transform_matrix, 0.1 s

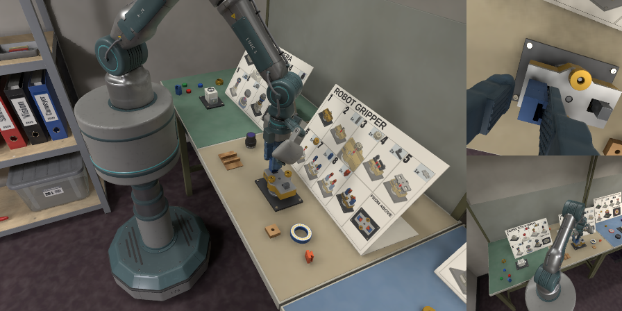R 358 -469 91, -1 -1 -100, -4 -100 1, 30. Base. Camera -60 -1055 706, 33 70 -63, 91 -42 0
matrix: 0.999 -0.039 -0.012 0.358 -0.039 -0.999 -0.012 -0.469 -0.011 0.013 -1.000 0.091; gripper: 0.030
base: 0.000 0.000 0.000

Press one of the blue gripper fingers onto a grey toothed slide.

matrix: 0.999 -0.039 -0.012 0.358 -0.039 -0.999 -0.011 -0.470 -0.011 0.012 -1.000 0.098
